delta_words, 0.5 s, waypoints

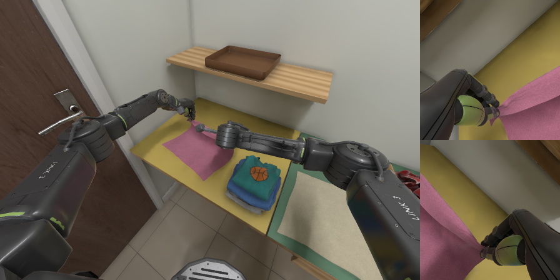R 93 488 475, 9 97 22, 37 -23 90, 0, tips 15 38 126, 22 52 126, 4 51 127, -13 47 121, -28 49 109. L -94 491 641, 15 97 17, -63 22 -74, 0, tips 15 -40 126, 22 -53 126, 4 -49 126, -13 -47 122, -27 -48 109. Base. Head 8 45. Camera 583, 0 71 70, 100 0 0

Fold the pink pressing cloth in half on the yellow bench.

R left 29 down 7 near 29 tipnear 2t501523492i499491496m501494497r500501500l500501500 L left 29 down 8 near 31 tipnear 2 tipleft 1t501481493i498511496m501505497r500500500l500499500 B500500500 E500501
